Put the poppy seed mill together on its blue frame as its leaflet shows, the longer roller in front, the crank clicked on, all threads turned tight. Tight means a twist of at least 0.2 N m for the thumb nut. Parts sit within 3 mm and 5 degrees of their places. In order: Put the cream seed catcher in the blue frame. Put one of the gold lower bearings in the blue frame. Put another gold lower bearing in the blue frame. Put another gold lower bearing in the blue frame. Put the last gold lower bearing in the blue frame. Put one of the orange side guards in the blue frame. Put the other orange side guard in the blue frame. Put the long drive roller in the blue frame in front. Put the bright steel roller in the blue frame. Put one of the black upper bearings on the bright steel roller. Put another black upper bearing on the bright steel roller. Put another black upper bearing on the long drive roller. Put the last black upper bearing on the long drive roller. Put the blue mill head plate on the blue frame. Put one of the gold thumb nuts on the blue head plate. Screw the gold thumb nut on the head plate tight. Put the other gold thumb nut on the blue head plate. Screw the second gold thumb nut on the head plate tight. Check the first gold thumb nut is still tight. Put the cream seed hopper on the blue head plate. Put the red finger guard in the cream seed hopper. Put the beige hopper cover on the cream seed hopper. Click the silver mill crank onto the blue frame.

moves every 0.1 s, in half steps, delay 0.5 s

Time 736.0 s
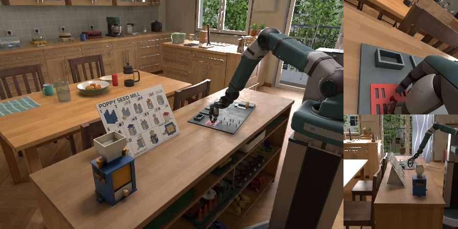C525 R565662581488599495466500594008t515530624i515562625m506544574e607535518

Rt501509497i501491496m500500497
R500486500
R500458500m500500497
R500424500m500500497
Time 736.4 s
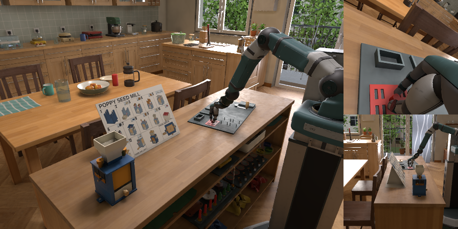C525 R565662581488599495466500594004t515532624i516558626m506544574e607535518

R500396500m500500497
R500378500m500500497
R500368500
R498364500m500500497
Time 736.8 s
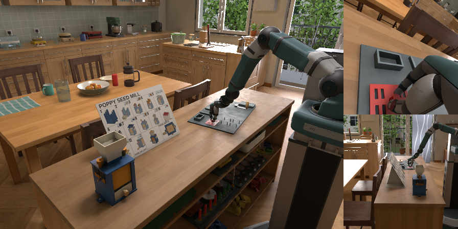C525 R565660581488599495466500594003t515533624i516557625m506544572e607534518

R498362498
R495362493m500500497
R489364489500498500500
R477382473500494500500i501492498m500501497
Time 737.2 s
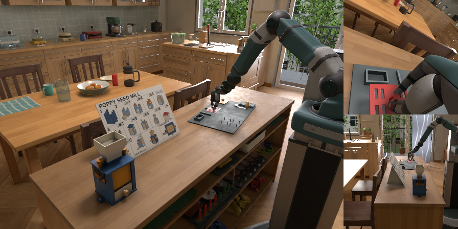C525 R565636581487599496466500594003t515533624i516557625m506544568e611518511

R458414448498488498500
R451450439498486498500
R456480448500488500500
R468496464500492500500
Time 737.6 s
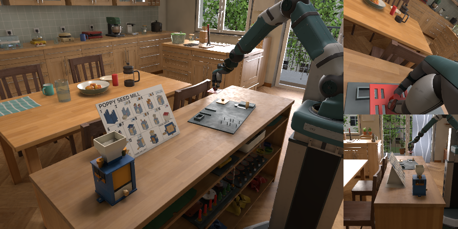C525 R564606580487599496466500594003t515533624i516557625m506544565e618501499

R484500482
hold
hold
hold
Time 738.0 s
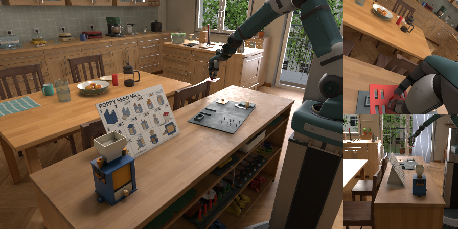C525 R556590570488599495458500591003t515533624i516557626m507545563e621492487

R498500500500500500500
hold
R498500500
hold
hold
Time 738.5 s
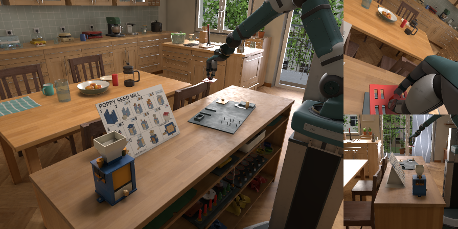C525 R553590567488599494456500590003t515533624i516557626m507545562e620491485

hold
B501500500
B505500500
B510500500
B515500500
B521500499
B526500499
B531500499
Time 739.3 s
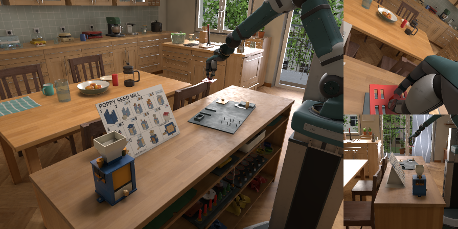C525 R553590566488599494456500590003t515533624i516557626m507545562e620492485

B536500499
B541500499
B545500499
B549500499
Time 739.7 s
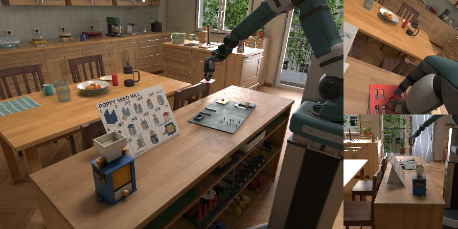C525 R549590562488599494456500590003t515533624i516557626m507545562e615492480

B553500499
B557500499
B560500498
B563500498
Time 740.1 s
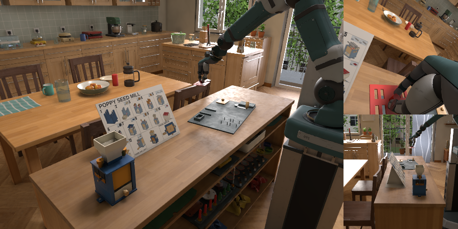C525 R539590550488599494456500590003t515533624i516557626m507545562e605492468

B565500498
B568500498
B570500498
B571500499
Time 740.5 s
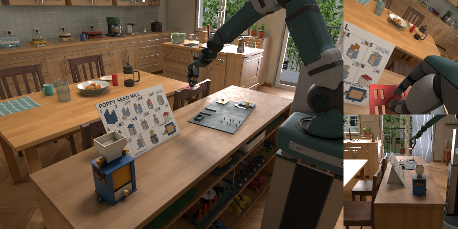C525 R524590533488599494456500590003t515533624i516557626m507545562e590492451

B572500499
B573500498
B573500498
B574500498
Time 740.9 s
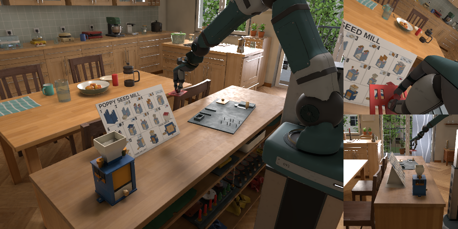C525 R506590512488599494457500590003t515533624i516557626m507545562e571492430

B574500498
B572500498
B570500498
B569500498
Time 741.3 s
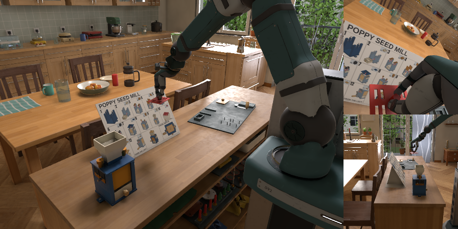C525 R485590489488599494457500590003t515533624i516557626m507545562e550492406

B567500499
B565500499
B562500498
B560500498
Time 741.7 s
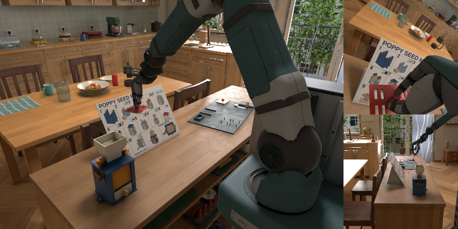C525 R464590465488599494458500591003t515533624i516557626m507545562e529492382

B556500499
B552500499
B548500499
B544500499
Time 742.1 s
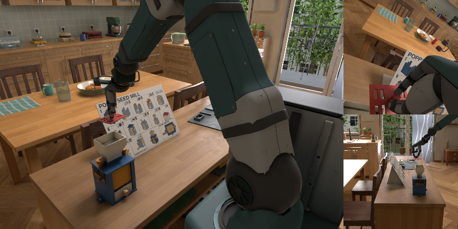C525 R444590443488599495458500591003t515533624i516557626m507545562e509492360

B539500499
B535500499
B530500499
B525500499
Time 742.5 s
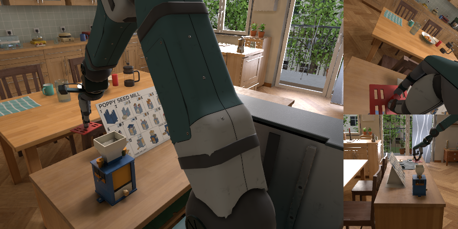C525 R428590425488599495458500591003t515533624i516557626m507545562e492492342

B520500500
B515500500
B509500500
hold
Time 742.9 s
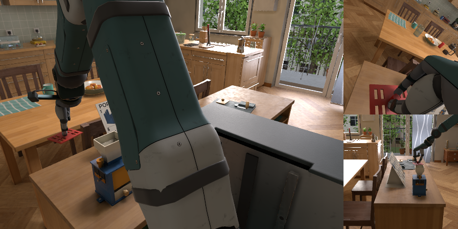C525 R416590412488599495459500591003t515533624i516557626m507545562e480492329

B500500492
B500500475
B500500458
R500500500 B500500446
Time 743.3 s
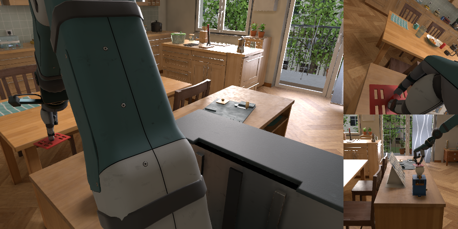C525 R410590406488599495459500591003t515533624i516557626m507545562e474492322

B500500441
B500500444
B500500454
Ri501491497 B500500470
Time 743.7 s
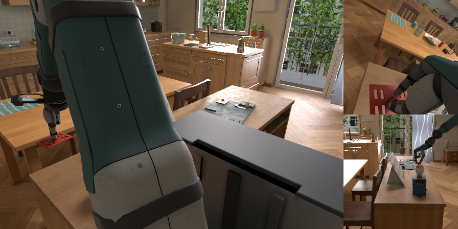C525 R414590409488599495462500593003t515533624i516557626m507545562e474492322

hold
R498498500
hold
hold
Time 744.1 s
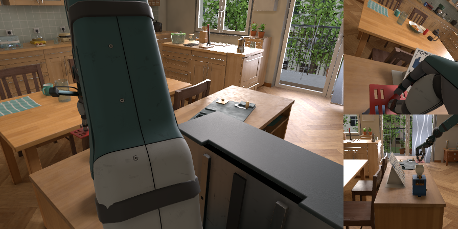C525 R434590423487599497478500598003t515533624i516557626m507545562e480492328

hold
R502502502
R509518511495498495500
R517534520489498491500
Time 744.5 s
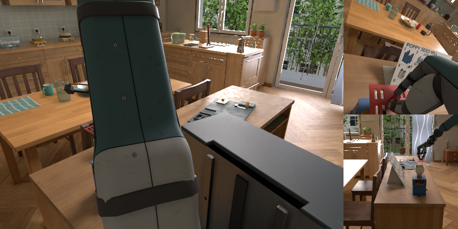C525 R441590427487599498484500599003t515533624i516557626m507545562e481492329

R514542518491498493500
R505540507
R502524500
hold
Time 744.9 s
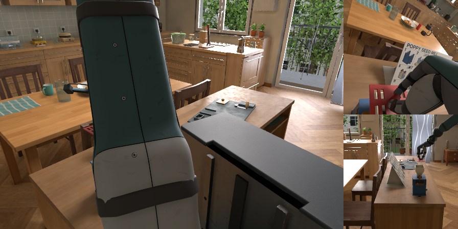C525 R441590427487599498483500599003t515533624i516557626m507545562e481492330

hold
hold
hold
hold
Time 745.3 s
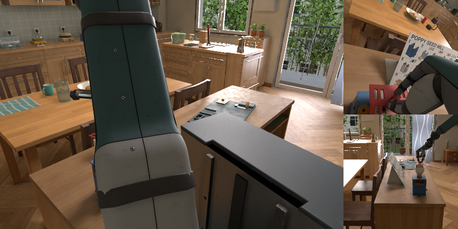C525 R443598430492599492482507598003t515533624i516557626m507545562e480496336

hold
R502500498
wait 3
R510498515500500498500
R519498527498502498500
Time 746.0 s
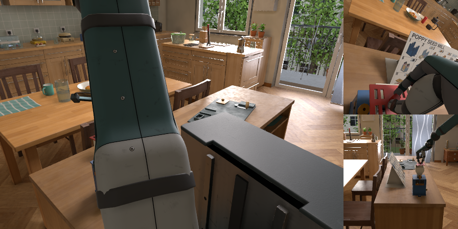C525 R443599430492599492482506598003t515533624i516557626m507545562e480497336

R514500520498502498500
hold
hold
hold
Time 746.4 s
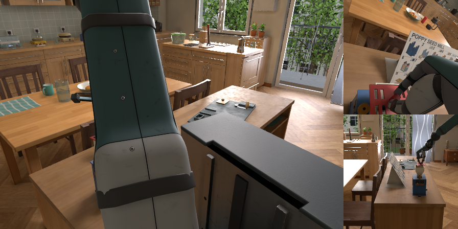C525 R444599430492599492482506598003t515533624i516557626m507545562e480496336

R502510500502500500500
R502520500
R500518500502500500500
R500512500
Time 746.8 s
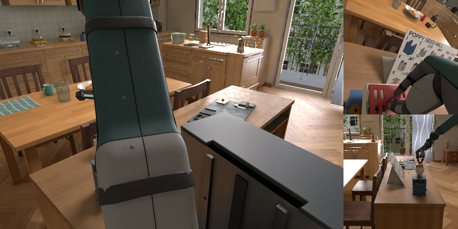C525 R446599433493599491483507598003t515533624i516557626m507545562e480498339

R500508498
R500504500
R500502502
R502502502
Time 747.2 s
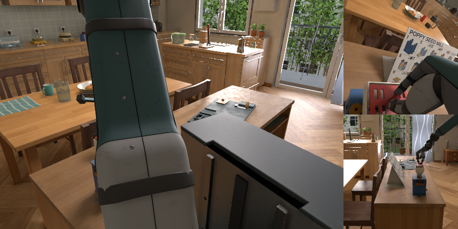C525 R446602433493599492483506598003t515533624i516557626m507545562e480499339

R504500503
R503500504
R499500506
R495502505
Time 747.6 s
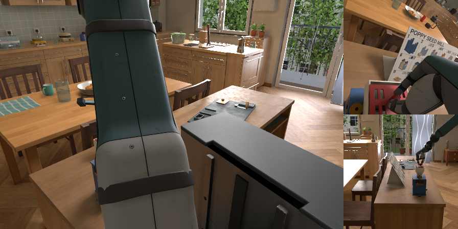C525 R446603433493599493483506598003t515533624i516557626m507545562e480499340

R496504501506498501500
R499506496512498504500
R501508494514500504500
R503508494512500504500
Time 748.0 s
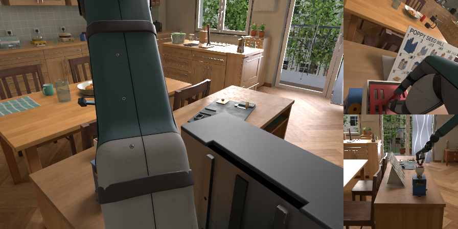C525 R447604434493599493483506598003t515533624i516557626m507545562e480500340

R501506494508500503500
R501502496
hold
hold
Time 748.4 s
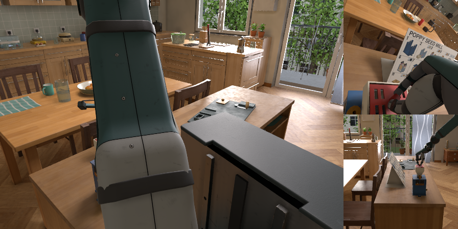C525 R446605434491600498482500598003t515533624i516557626m507545562e480499340

hold
hold
R500494500
R500488500
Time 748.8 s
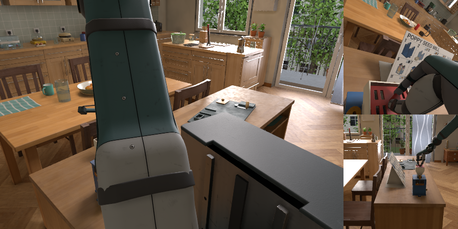C525 R446605434490599503482495598003t515534624i516557626m507545562e480499339

R500484500
R500484500
R500490500
hold
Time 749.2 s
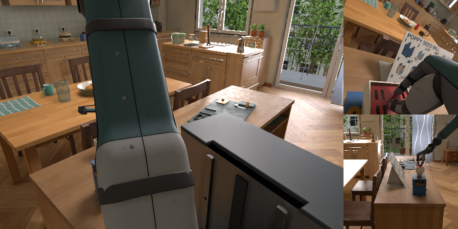C525 R446605434490599503482495598003t515534624i516557626m507545562e480499339

hold
R500498498496500499500i502490496
R500498498494500497500
R500498498494500497500
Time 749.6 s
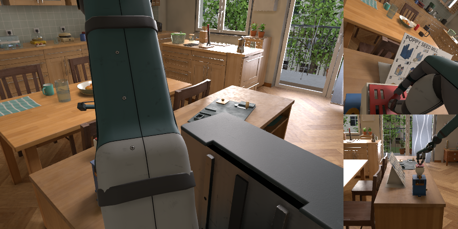C525 R446602434490599503482495598003t515533624i516557626m507545562e481498338

R498498498494500499500
R498498498494500499500
hold
R500498500500500500500
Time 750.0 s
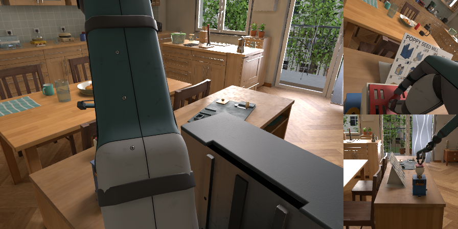C525 R446602433490600501482497598003t515533624i516557625m507545562e481497338

hold
R502500500
R502500500498502500500
R502500502494504499500
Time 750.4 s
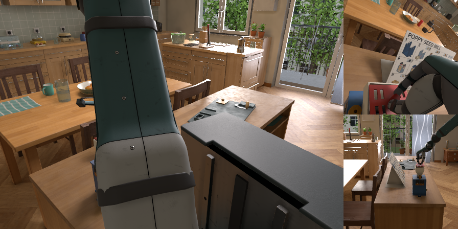C525 R446602433492600497482501598003t515533624i516557625m507545562e481498338

R501500504494504501500
R502500502494504501500
R500498500496502499500
R500500500
hold
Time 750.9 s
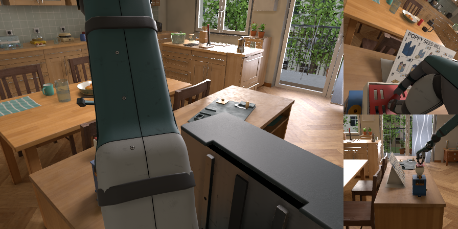C525 R446602433491600496483502599003t515533624i516557625m507545562e481498338

hold
R500502500498500500500
R500502500496500499500
R498504500
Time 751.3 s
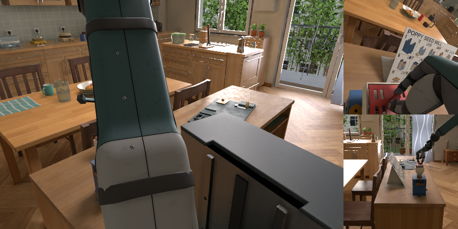C525 R447602433491599493485506599003t515533624i516557625m507545562e481498339

R500506500
R500506500
R500506500
R502504502
hold
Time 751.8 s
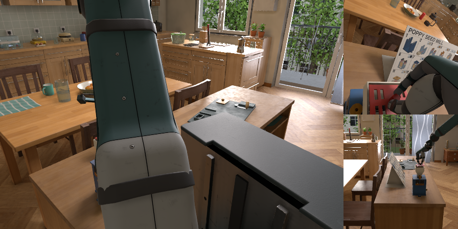C525 R447602433491599491485508599003t515533624i516557625m507545562e480499340

R503500504
R501500504
R497500504
R496502503
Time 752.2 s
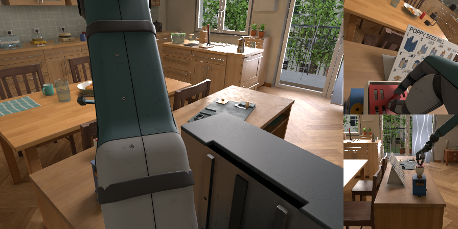C525 R447604433491599491485508599003t515533624i516557625m507545562e480499340

R498504502504500503500
R500508498510500503500
R501508494514500504500
R501506494514500504500
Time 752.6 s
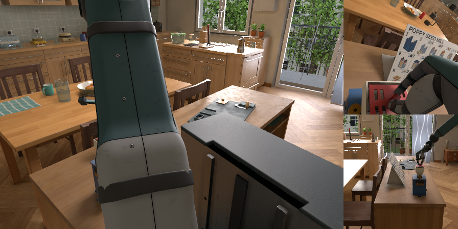C525 R447604434492599491485508599003t515533624i516557625m507545562e480500341

R501504494508500503500
hold
R500502498
hold
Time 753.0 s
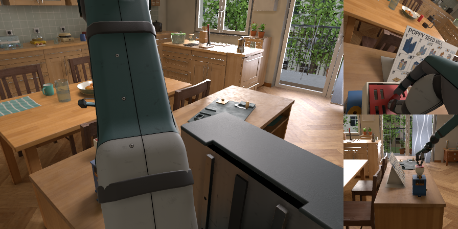C525 R446605435490599496485503599003t515533624i516557625m507545562e480500341

hold
R500494500
R500488500t502508498i501491497
R500484500
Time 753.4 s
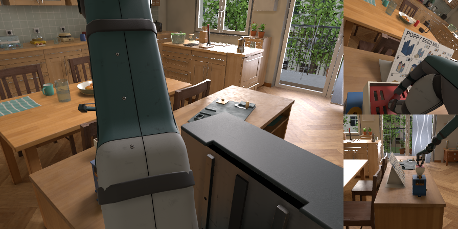C525 R446605434488599501485498599003t515533624i516557625m507545562e480499340

R500484500
R500490500
hold
hold
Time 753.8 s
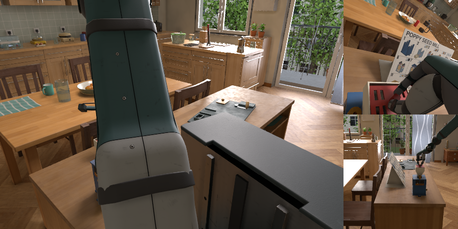C525 R446605434488599501485498599003t515533624i516557625m507545562e480499340

R500486500
R500472500
R500470498
R500476498
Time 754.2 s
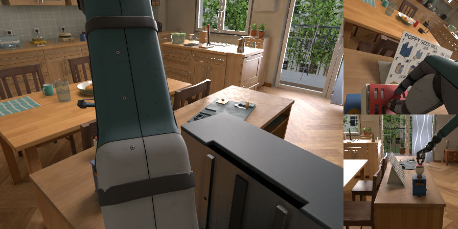C525 R446602434488599501485498599003t516533624i516557625m507545562e481498338

R500486500
hold
hold
B499500500
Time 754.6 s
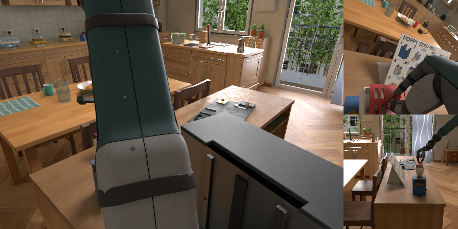C525 R446598434488599501485498599003t516533624i516557625m507545562e481497337

B490500500
B476500500
R505500505 B466500500
B467500500
B479500500
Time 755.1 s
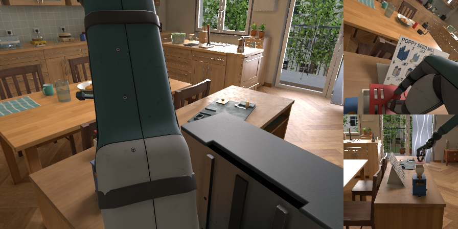C525 R446596434488599501485498599003t516533624i516557625m507545562e482495335

R493498495
hold
hold
hold
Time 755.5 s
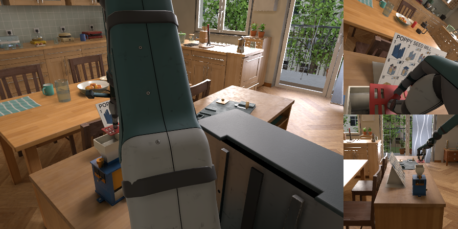C525 R454596439488599501485498599003t516533624i516557625m507545562e489495340

hold
hold
hold
hold
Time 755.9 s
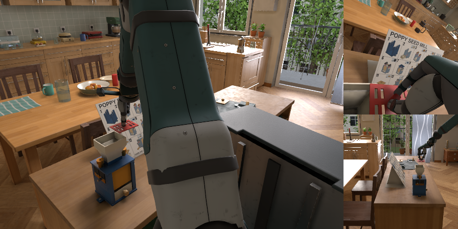C525 R458596441488599501485498599003t516533624i516557625m507545562e494495343

R483500488496498499500
R463500475490496499500
R448500467486494498500t500509498
R444504466486492498500
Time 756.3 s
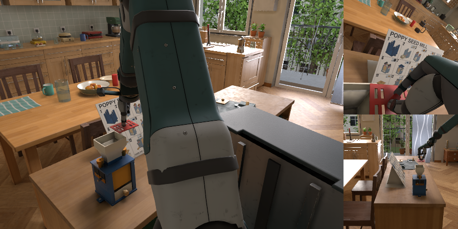C525 R458596441488599501485498599003t516533624i516557625m507545562e494495343

R461518477490494499500
R481528487494498499500
R493518495
hold
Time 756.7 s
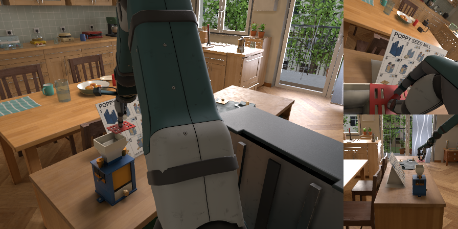C525 R455596439489599497484501599003t516533624i516557625m507545562e492495342

hold
R500500500
R500502500
R501510504498502500500
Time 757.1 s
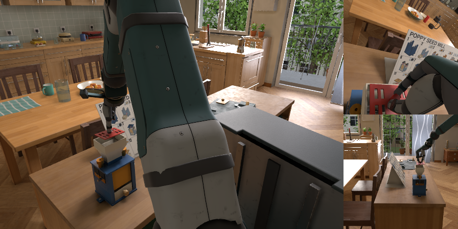C525 R447599433490599489480509598003t516533624i516557625m507545562e489497343

R503516506494504499500
R501512504
hold
hold
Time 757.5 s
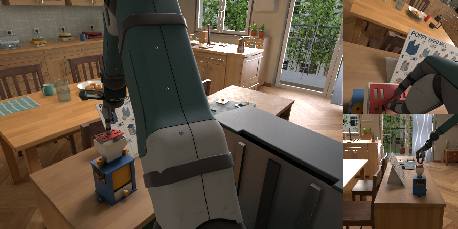C525 R446600433490599489480509598003t516533624i516557625m507545562e489497343

hold
R498498502504500501500
R498496502506500503500
R498496500
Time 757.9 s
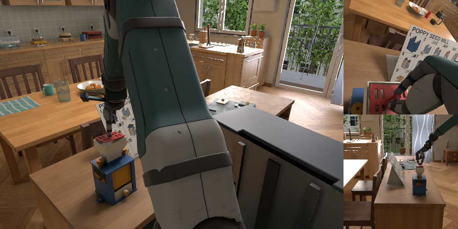C525 R447603434490599486482512598003t516533624i516557625m507545562e488499345

hold
hold
hold
R500500500500498498500
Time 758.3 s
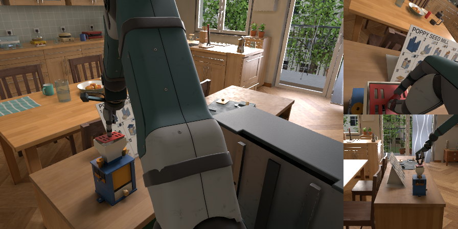C525 R446602434490599487481511598003t516533624i516557625m507545562e488498345

R500502502
R500506502
R500508500
R500508498
